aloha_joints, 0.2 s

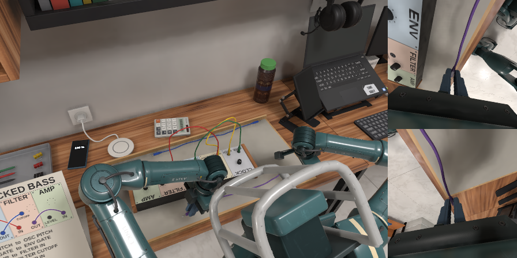R joints 123 69 -114 127 -94 106 -33, 364 -360 89, 8 -41 -91, 99 -4 10, 8. L joints 121 19 -107 117 -68 91 11, 334 88 83, 3 31 -95, -98 -18 -9, 8. Torso joints 191. Base. Camera -104 229 919, 66 -23 -71, -32 -95 0
[2.105, 0.331, -1.869, 2.046, -1.181, 1.580, 0.199, 0.08, 2.151, 1.202, -1.993, 2.217, -1.648, 1.845, -0.585, 0.08, 0.191, 0.000, 0.000, 0.000]

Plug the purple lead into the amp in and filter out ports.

[2.153, 0.484, -1.871, 2.142, -1.235, 1.496, 0.251, 0.00, 2.160, 1.207, -1.936, 2.199, -1.562, 1.774, -0.494, 0.00, 0.193, 0.000, 0.000, 0.000]
